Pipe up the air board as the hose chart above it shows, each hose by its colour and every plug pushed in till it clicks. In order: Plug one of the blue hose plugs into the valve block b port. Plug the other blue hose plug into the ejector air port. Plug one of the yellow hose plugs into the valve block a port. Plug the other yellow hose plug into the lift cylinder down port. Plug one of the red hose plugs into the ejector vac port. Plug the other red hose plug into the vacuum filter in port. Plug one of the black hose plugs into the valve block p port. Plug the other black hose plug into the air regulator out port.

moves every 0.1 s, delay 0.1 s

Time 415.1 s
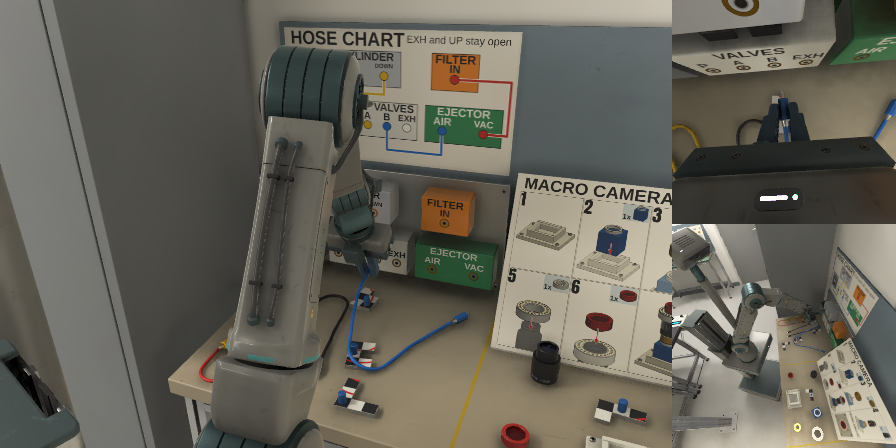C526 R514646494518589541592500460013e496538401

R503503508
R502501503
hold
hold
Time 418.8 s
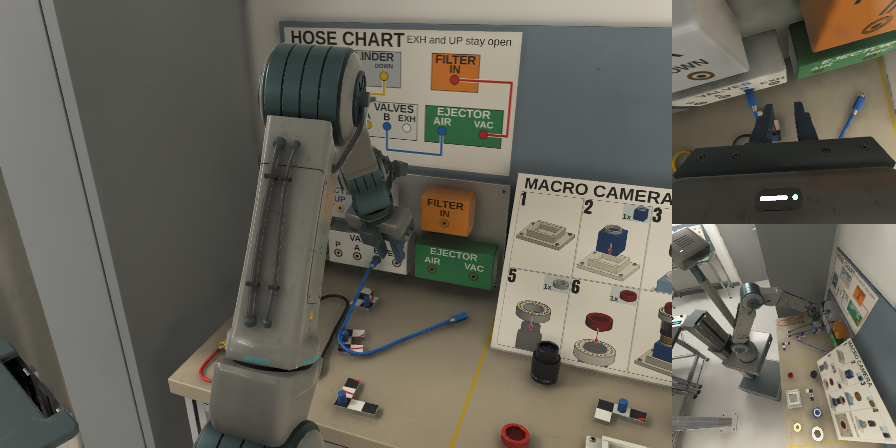C526 R530637488527590535579500438026e497535397

R534504474500518500500
R535505473500518500500
R534506474500518500500
R532507475500517500500
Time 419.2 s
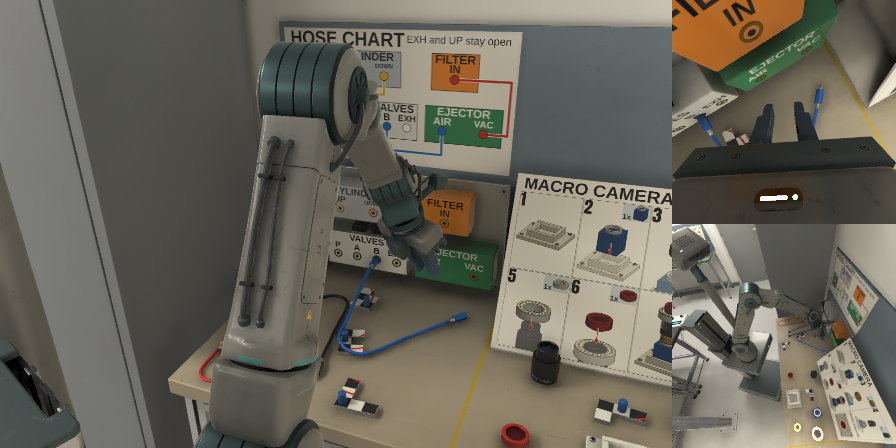C526 R545639478535589527559501420026e497535396

R528512479500515500500
R522517483500512499500
R512519491
R504516497499502500500
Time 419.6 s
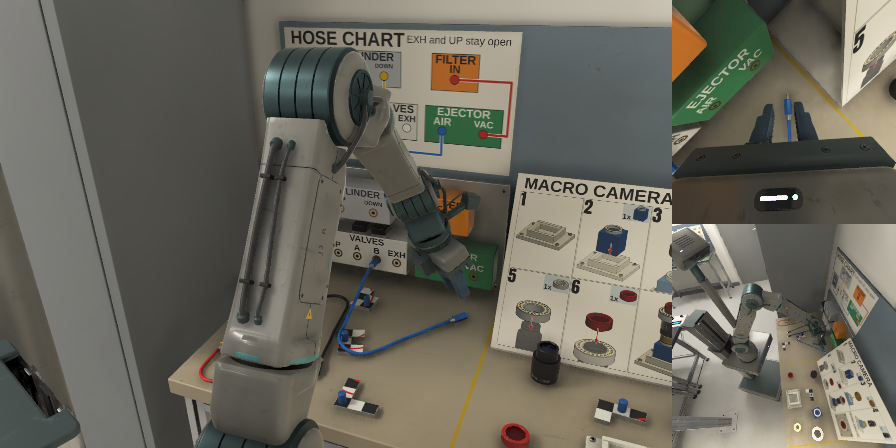C526 R554646471540589521545501411026e498537399

R501509499
hold
hold
R500500500
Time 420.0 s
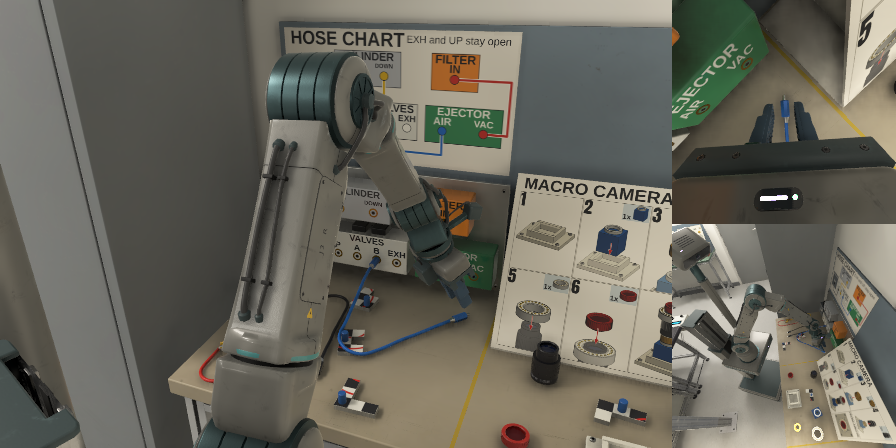C526 R555648471540590520545500410026e498538401

R500501500
R500507500
R500513499
R499516500
R499515500
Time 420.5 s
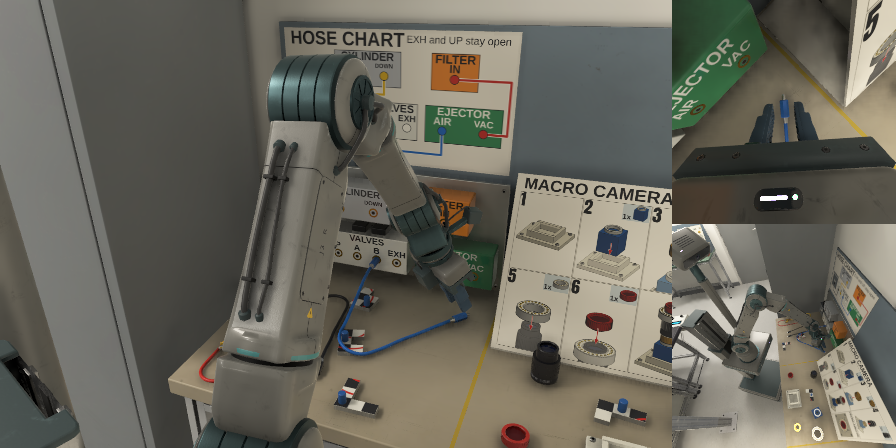C526 R555652471540590520544500410026e498540404

R500513500
R500511499
R500508500
R500506500
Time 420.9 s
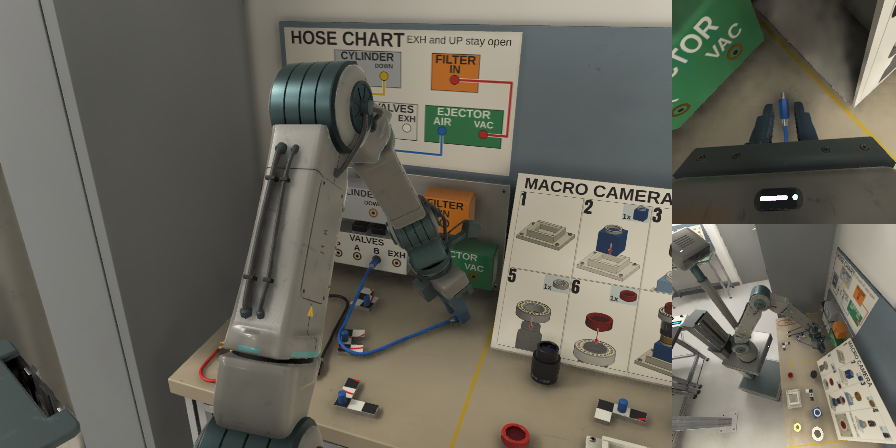C526 R554658470540590520545500411026e498542407

R500503500
hold
hold
R500500500500501501474
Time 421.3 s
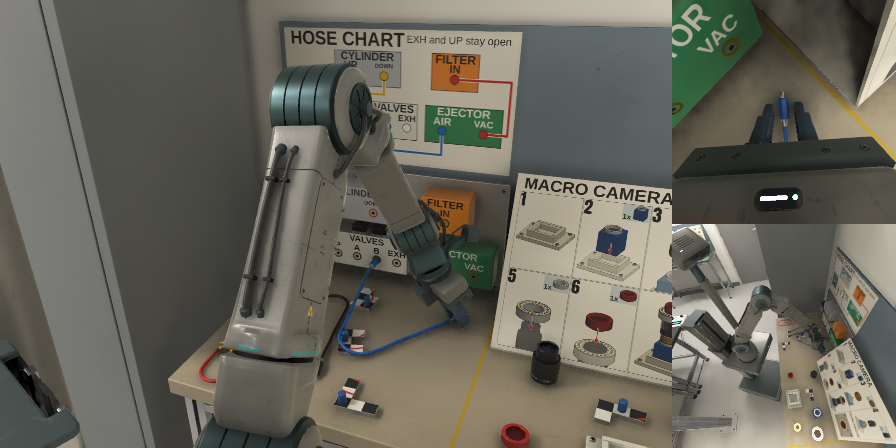C526 R554659471540590520545500411026e498542407

hold
R500500500500500500500
hold
hold
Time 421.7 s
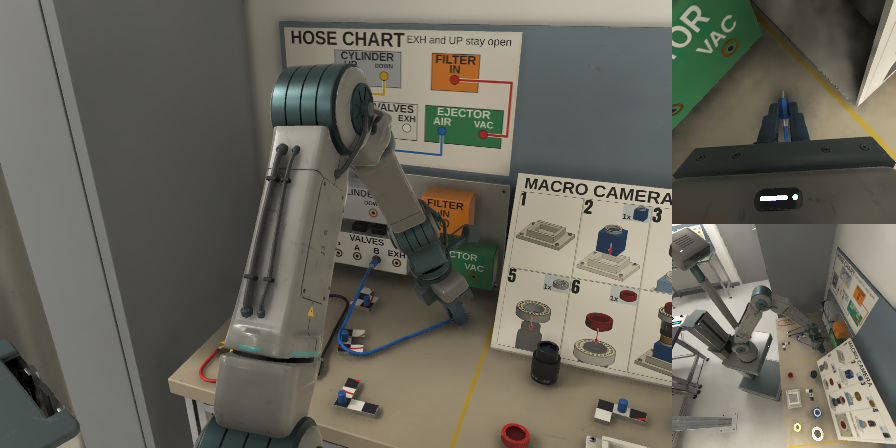C526 R554659470540590520544500410013e498542407

hold
R500489500e504495491
R499477501500499500500
R495469503500493500500
R490468507500486500500
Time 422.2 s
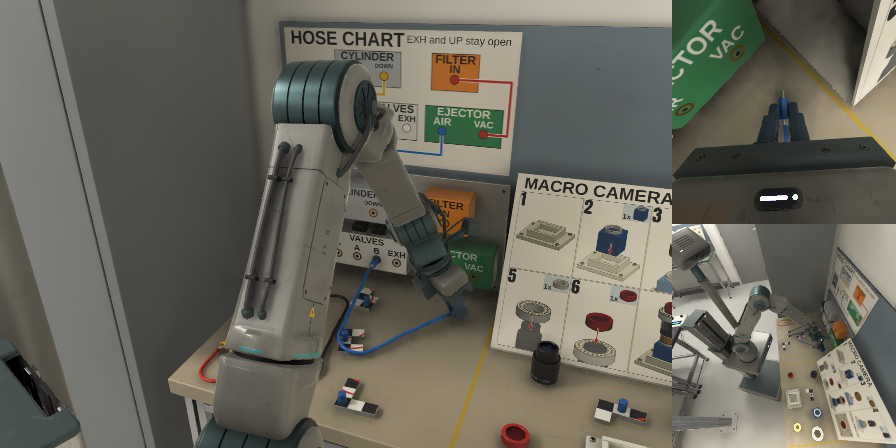C526 R554652471539590521546500411013e500538401

R488475510500483499500
R487484511501482499500
R486492512501481500500
R486496511500480500500
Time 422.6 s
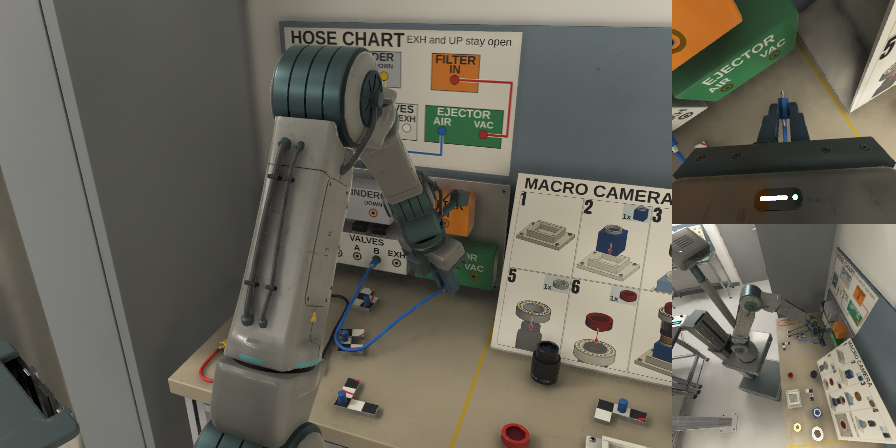C526 R548643475534589530567500426013e502535394

R487501511500480500500
R487505512501481499500
R489507513501483500500
R492508515501485500500
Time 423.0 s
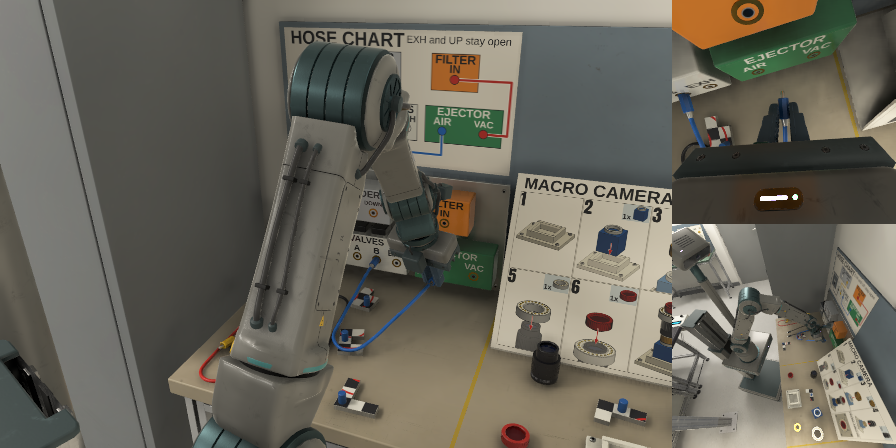C526 R542644480524589539585500448013e507536393

R498508516500490500500
R503507515500495500500
R503504509
hold
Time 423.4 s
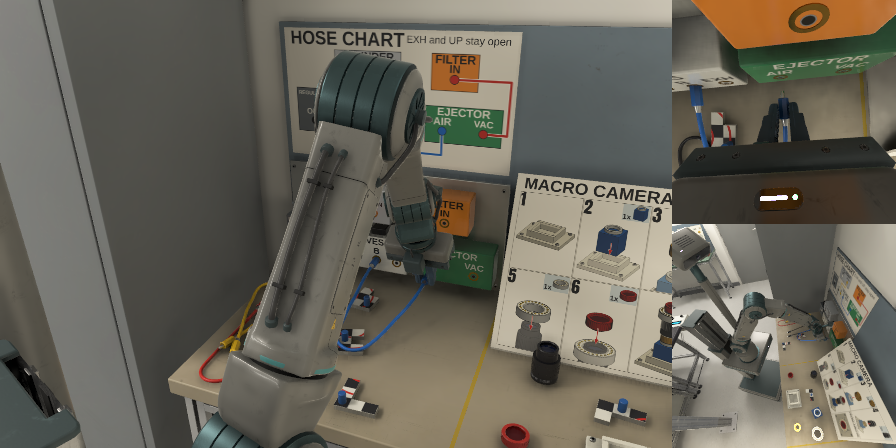C526 R542647486519589542591500459013e512539396

hold
R500500500
hold
R501500501
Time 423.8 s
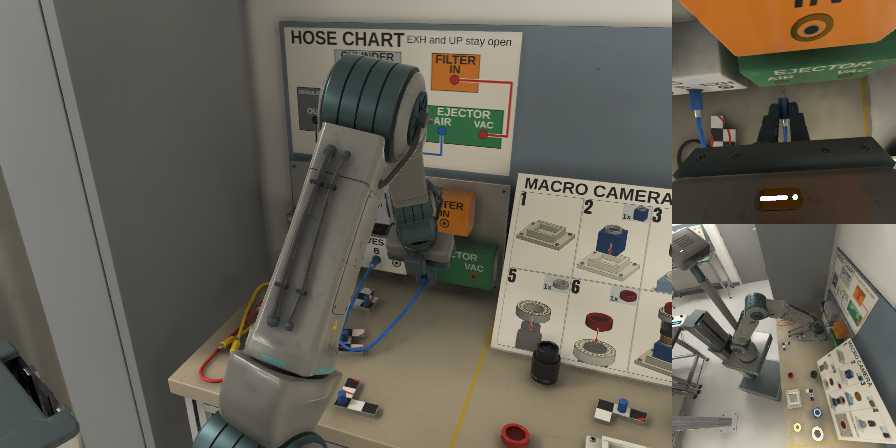C526 R542647486519589542591500459013e512539396

R502499503
R502499505500499500500
R502499505
R502500505
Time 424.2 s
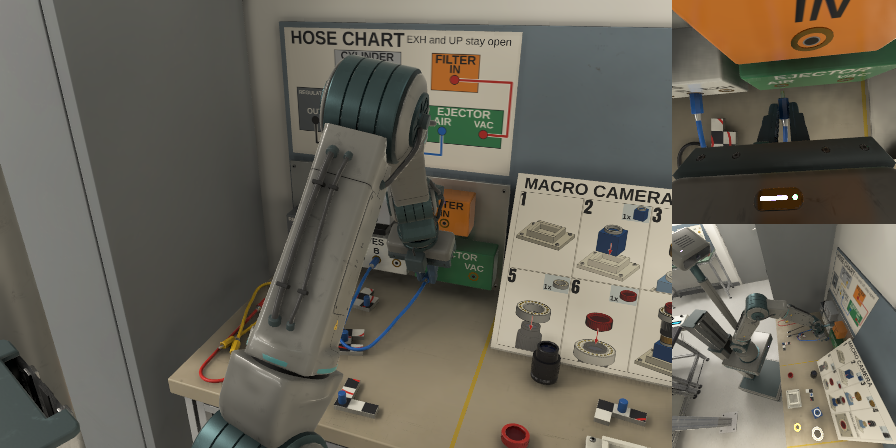C526 R542647488519589543592500460013e513540397

R503500505
R503500505
R503500506
R503500507
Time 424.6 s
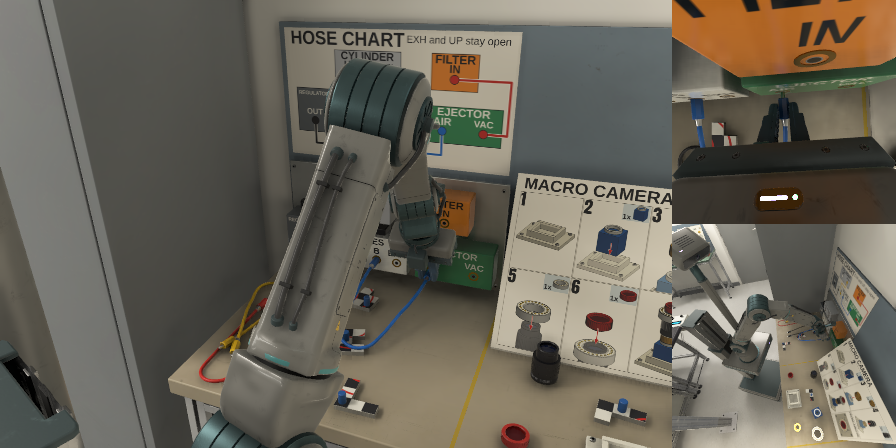C526 R543647489518589542592500460013e514541398

R504500508
R505500509
R506500511
R505500511
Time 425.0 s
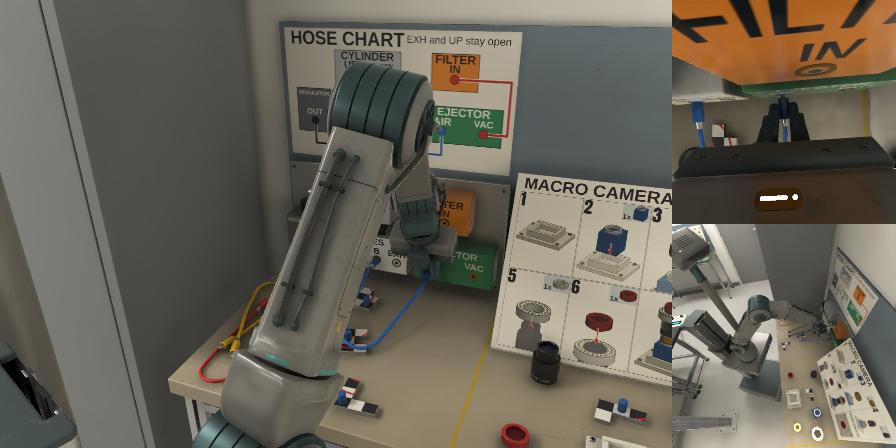C526 R544647491518589541592500460013e515542399

R504500508
hold
hold
R502500505
R501500502502500499513
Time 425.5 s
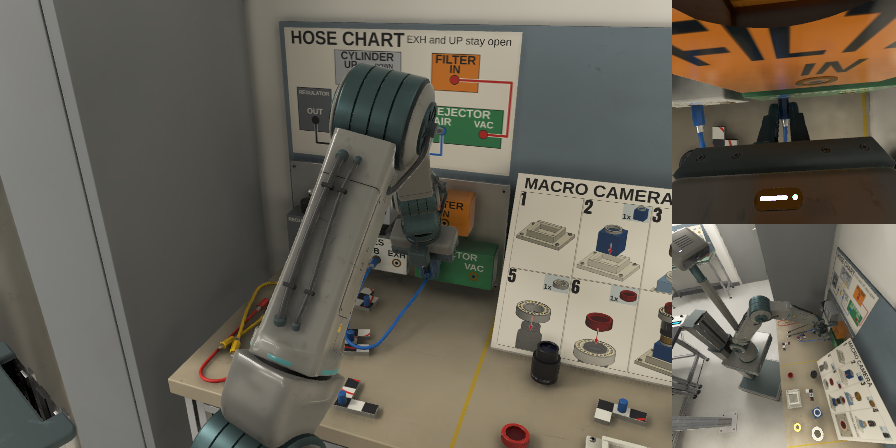C526 R544647491518589541592500460013e515542399

hold
R500501500
hold
R500498499
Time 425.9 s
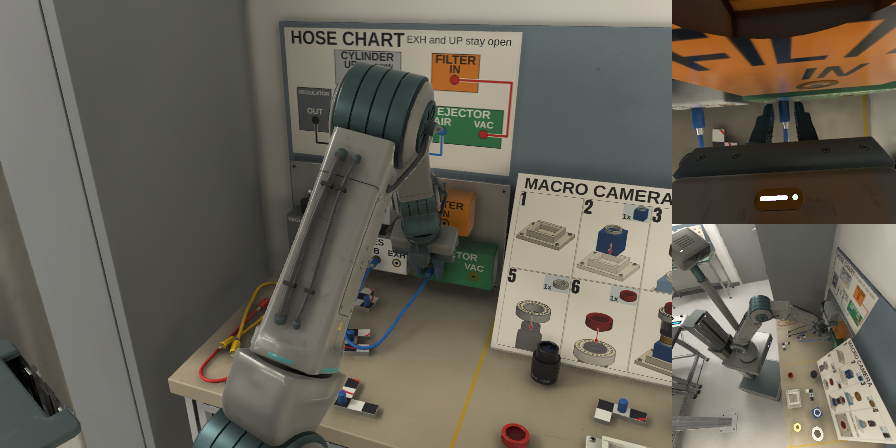C526 R544647492519589542592500460026e514542399

R498490495499500500500
R495481491498499501500
R490476487499494501500
R486477486499489500494
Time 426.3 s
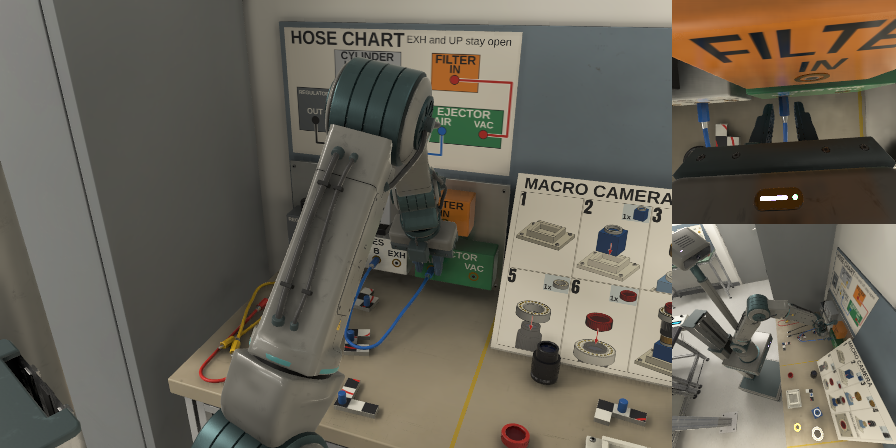C526 R542641489517589541592500461026e514538393

R484484487499485500500
R483491489499482500500
R484495491499481500500
R484496491499481500500
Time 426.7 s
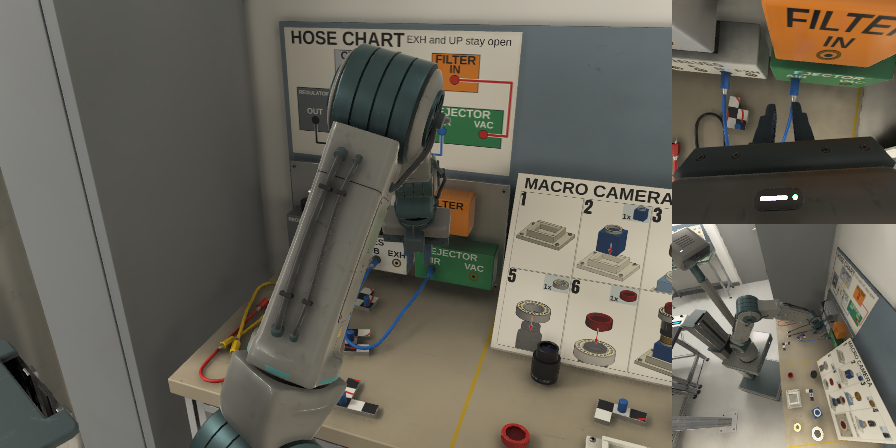C526 R536635483508590543599499484020e516535384

R483497492499481500500e517502484
R484497491499481500500e518504485
R485497491500481500500e516504487
R484498492500481500500e514504489
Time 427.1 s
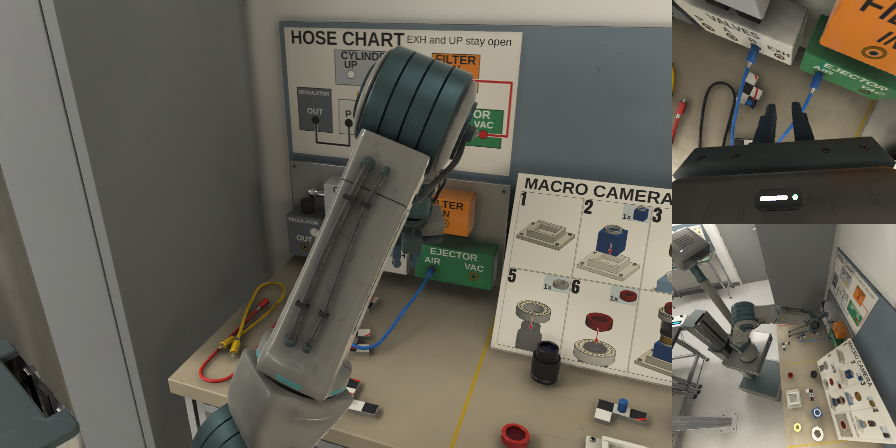C526 R529634479496590543599498512020e523536378

R483499492499481500500
R483499492499481500500
R484498492499481500500
R484498492499481500500
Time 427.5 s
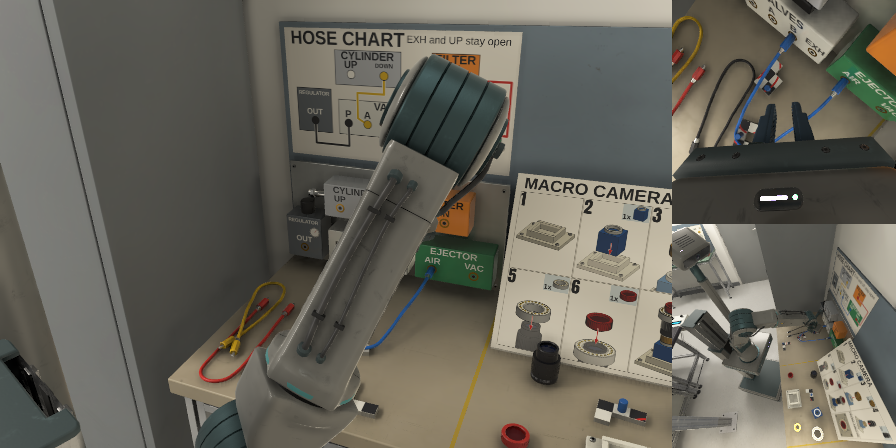C526 R522633476485591539592498540020e529539375

R484499493500481500500
R483499493500481501500
R484499493500482501500
R484500493500482500500
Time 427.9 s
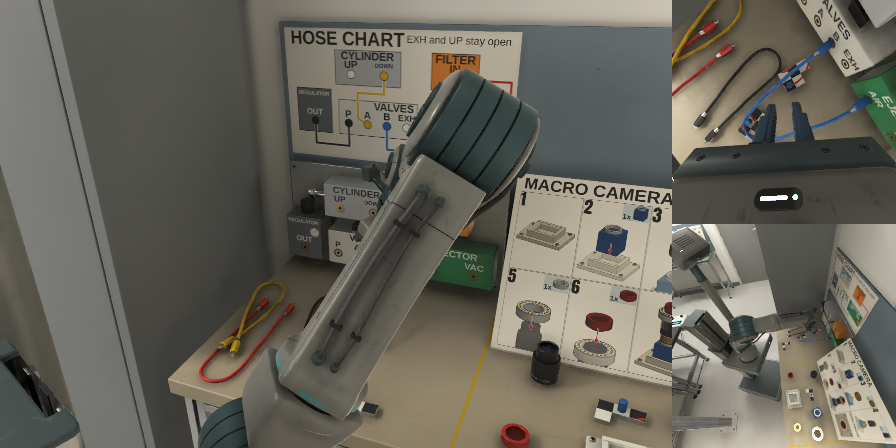C526 R515632472474591533576498565020e535542373

R483500493499481500500
R483499494499481500500
R483500494500481500500
R483501493500481500500
